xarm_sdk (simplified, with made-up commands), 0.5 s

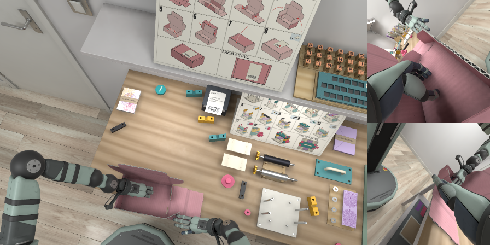R 357 -226 780, -4 17 -98, -15 97 18, 25, tips 47 88 62, 23 121 81, 4 129 85, -13 121 82. L 400 32 794, 2 0 -100, -23 97 -1, 40, tips 10 -16 103, 17 -68 105, 3 -70 105, -10 -72 102. Base. Camera 363 -197 1980, 33 14 -94, 35 -94 -1
right.set_servo_cartesian([356.9, -225.9, 780.1, 169.9, -0.6, -171.1])
right.set_gripper_position(263)
right.move_thumb(46.8, 87.5, 62.2)
right.move_index(22.6, 120.9, 81.0)
right.move_middle(3.9, 129.3, 85.1)
right.move_ring(-12.7, 121.3, 82.1)
left.set_servo_cartesian([400.4, 31.8, 794.3, -179.6, 0.8, -166.4])
left.set_gripper_position(421)
left.move_thumb(10.1, -16.5, 103.4)
left.move_index(16.9, -67.9, 104.7)
left.move_middle(3.3, -70.2, 104.7)
left.move_ring(-10.4, -72.3, 101.9)
base.move(0.0, 0.0, 0.0)

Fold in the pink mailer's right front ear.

right.set_servo_cartesian([390.5, -177.3, 778.4, 167.0, -0.6, -170.8])
right.set_gripper_position(260)
right.move_thumb(46.1, 87.9, 62.3)
right.move_middle(4.0, 128.7, 85.4)
right.move_ring(-15.6, 122.1, 81.3)
left.set_servo_cartesian([397.4, 35.5, 784.4, -180.1, 0.3, -166.4])
left.set_gripper_position(521)
left.move_thumb(12.2, -8.6, 104.5)
left.move_index(17.2, -71.1, 105.0)
left.move_middle(3.4, -70.4, 105.0)
left.move_ring(-10.7, -72.6, 102.2)
base.move(0.0, 0.1, 0.0)
